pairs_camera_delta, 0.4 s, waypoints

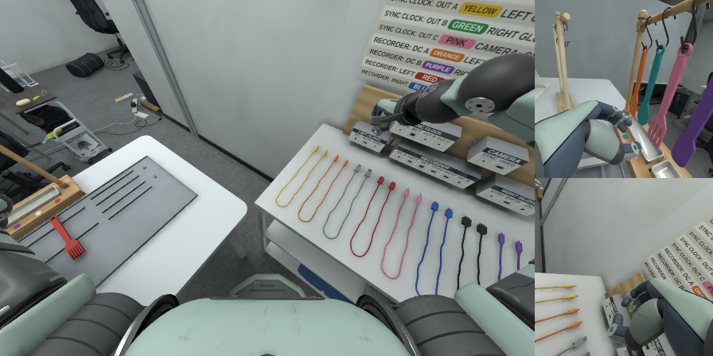R 299 -142 506, 2 43 90, 8 -90 43, 7, tips 15 25 90, 15 53 92, 6 36 62, -8 34 56. L -818 139 467, -69 -9 72, 59 -64 48, 26, tips 12 -21 104, 20 -59 105, 5 -59 106, -8 -34 56. Base. Head 0 55. Camera 619, 0 -57 -82

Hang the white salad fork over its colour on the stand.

R: position x=+0 y=+0 z=-1 grip=+1 thumb thumb_x=+0 thumb_y=+0 thumb_z=+0 index index_x=+0 index_y=+1 index_z=+0 middle middle_x=+0 middle_y=+1 middle_z=-1 ring ring_x=+0 ring_y=+0 ring_z=+0 | L: position x=+6 y=+41 z=+8 rotation rx=-11.1 ry=+12.5 rz=-5.8 grip=+1 thumb thumb_x=+0 thumb_y=+1 thumb_z=+1 index index_x=+0 index_y=+0 index_z=+0 middle middle_x=+0 middle_y=+0 middle_z=+0 ring ring_x=+0 ring_y=+0 ring_z=-1 | base forward=+0 left=+0 turn_left=+0.0
